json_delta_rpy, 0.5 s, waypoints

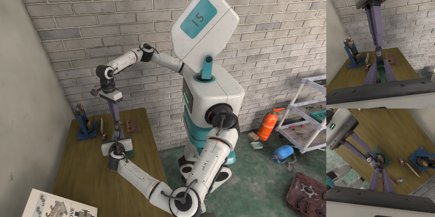R 519 -39 1072, -1 6 -100, 72 -69 -4, 13. L 510 26 1014, 13 -93 -35, -99 -14 1, 23. Base. Camera 329 669 1648, -8 -79 -61, -99 11 -2

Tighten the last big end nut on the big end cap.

{"right": {"position": {"x": -0.2, "y": 0.3, "z": 0.0}, "rotation": {"roll": -1.5, "pitch": 2.6, "yaw": -46.0}, "grip": 0.00}, "left": {"position": {"x": -0.3, "y": 0.4, "z": -0.1}, "rotation": {"roll": -0.1, "pitch": -0.2, "yaw": -0.1}, "grip": 0.00}, "base": {"forward": 0.1, "left": 0.0, "turn_left": 0.0}}
